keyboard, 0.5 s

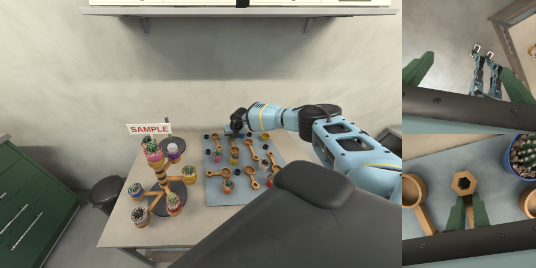R 186 559 616, -2 96 26, 100 1 4, 13. L -472 169 -78, 0 100 0, 68 0 73, 110. Base. Head -32 40. Camera 589, 0 64 77, 100 0 0

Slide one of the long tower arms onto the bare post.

R> a88 r48 w15 e12 x13
